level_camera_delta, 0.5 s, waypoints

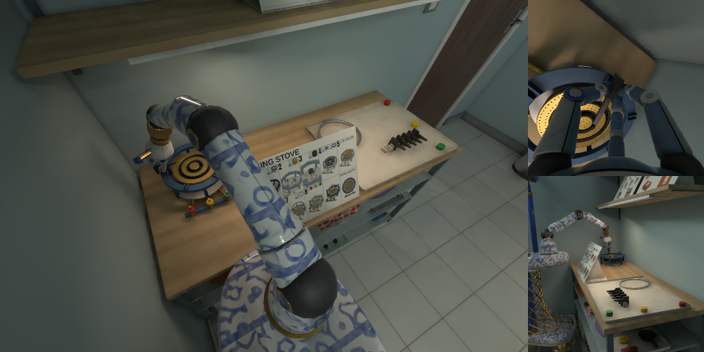R -398 653 559, -36 93 4, -45 -21 87, 2, tips 0 -14 146, 5 5 145, -5 5 146. Base. Camera 1600, 0 79 61, 100 0 0

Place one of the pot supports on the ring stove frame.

R498509500500500500510t500520488i479486483m521485482 B500500500
